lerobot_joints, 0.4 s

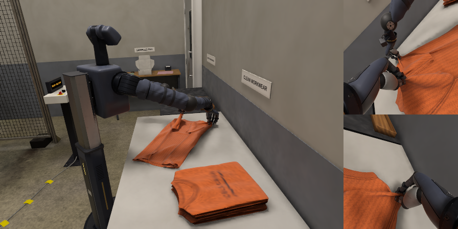R joints 62 32 -76 56 -121 41 -154, 709 -248 849, -2 5 -100, 100 9 -2, 1, tips 15 33 124, 22 47 125, 8 49 126, -12 47 122, -28 49 109. L joints 70 18 -88 79 74 -38 -1, 581 -77 932, 6 -13 -99, -46 88 -15, 0, tips 14 -39 125, 22 -50 126, 5 -51 126, -13 -47 121, -28 -49 110. Torso joints 760. Base. Camera -505 -1146 1499, 63 69 -36, 72 -69 -5
{"right_j1.pos": 62.1, "right_j2.pos": 32.0, "right_j3.pos": -76.4, "right_j4.pos": 55.7, "right_j5.pos": -121.2, "right_j6.pos": 40.8, "right_j7.pos": -153.9, "right_grip.pos": 1, "right_thumb_x.pos": 15.5, "right_thumb_y.pos": 32.6, "right_thumb_z.pos": 124.2, "right_index_x.pos": 21.7, "right_index_y.pos": 47.4, "right_index_z.pos": 124.7, "right_middle_x.pos": 7.6, "right_middle_y.pos": 49.4, "right_middle_z.pos": 125.9, "right_ring_x.pos": -12.5, "right_ring_y.pos": 47.2, "right_ring_z.pos": 121.9, "right_little_x.pos": -28.0, "right_little_y.pos": 48.7, "right_little_z.pos": 109.2, "left_j1.pos": 70.5, "left_j2.pos": 18.1, "left_j3.pos": -87.6, "left_j4.pos": 79.1, "left_j5.pos": 73.5, "left_j6.pos": -37.5, "left_j7.pos": -1.2, "left_grip.pos": 0, "left_thumb_x.pos": 14.4, "left_thumb_y.pos": -39.0, "left_thumb_z.pos": 125.3, "left_index_x.pos": 21.7, "left_index_y.pos": -49.8, "left_index_z.pos": 125.5, "left_middle_x.pos": 4.7, "left_middle_y.pos": -50.6, "left_middle_z.pos": 126.4, "left_ring_x.pos": -12.9, "left_ring_y.pos": -46.8, "left_ring_z.pos": 121.2, "left_little_x.pos": -27.9, "left_little_y.pos": -49.0, "left_little_z.pos": 109.5, "t1.pos": 760.2, "forward.pos": 0.0, "left.pos": 0.0, "turn_left.pos": 0.0}

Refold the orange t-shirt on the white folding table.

{"right_j1.pos": 62.1, "right_j2.pos": 32.0, "right_j3.pos": -76.4, "right_j4.pos": 55.6, "right_j5.pos": -121.1, "right_j6.pos": 40.8, "right_j7.pos": -154.0, "right_grip.pos": 0, "right_thumb_x.pos": 18.2, "right_thumb_y.pos": 63.8, "right_thumb_z.pos": 111.0, "right_index_x.pos": 18.6, "right_index_y.pos": 31.2, "right_index_z.pos": 117.0, "right_middle_x.pos": 5.0, "right_middle_y.pos": 39.7, "right_middle_z.pos": 120.2, "right_ring_x.pos": -12.5, "right_ring_y.pos": 47.5, "right_ring_z.pos": 121.5, "right_little_x.pos": -27.9, "right_little_y.pos": 48.7, "right_little_z.pos": 109.1, "left_j1.pos": 73.8, "left_j2.pos": 22.1, "left_j3.pos": -87.1, "left_j4.pos": 86.5, "left_j5.pos": 71.7, "left_j6.pos": -43.7, "left_j7.pos": 5.8, "left_grip.pos": 0, "left_thumb_x.pos": 18.7, "left_thumb_y.pos": -72.1, "left_thumb_z.pos": 109.6, "left_index_x.pos": 19.1, "left_index_y.pos": -31.9, "left_index_z.pos": 117.8, "left_middle_x.pos": 5.0, "left_middle_y.pos": -39.7, "left_middle_z.pos": 120.4, "left_ring_x.pos": -12.9, "left_ring_y.pos": -46.6, "left_ring_z.pos": 121.1, "left_little_x.pos": -27.9, "left_little_y.pos": -49.7, "left_little_z.pos": 109.6, "t1.pos": 760.3, "forward.pos": 0.1, "left.pos": 0.0, "turn_left.pos": 0.0}
